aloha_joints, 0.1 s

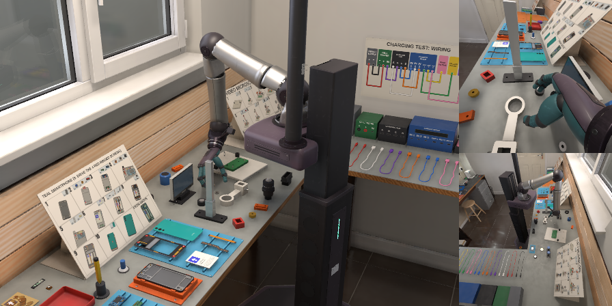R joints -10 70 -13 105 -111 -59 45, 326 116 72, -50 6 -86, 13 99 0, 67, tips 15 6 124, 24 88 125, 6 88 125, -10 40 66, -21 39 59. Torso joints 811. Base. Camera -997 1437 1053, 63 -66 -42, -73 -68 -1
[-0.170, 1.222, -0.218, 1.827, -1.941, -1.035, 0.792, 0.70, 0.015, 0.006, 0.124, 0.024, 0.088, 0.125, 0.006, 0.088, 0.125, -0.010, 0.040, 0.066, -0.021, 0.039, 0.059, 0.811, 0.000, 0.000, 0.000]

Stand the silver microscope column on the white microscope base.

[-0.339, 1.213, -0.187, 1.770, -2.035, -1.079, 0.940, 0.70, 0.015, 0.006, 0.124, 0.024, 0.088, 0.125, 0.006, 0.088, 0.125, -0.010, 0.040, 0.066, -0.021, 0.040, 0.059, 0.811, 0.000, 0.000, 0.000]
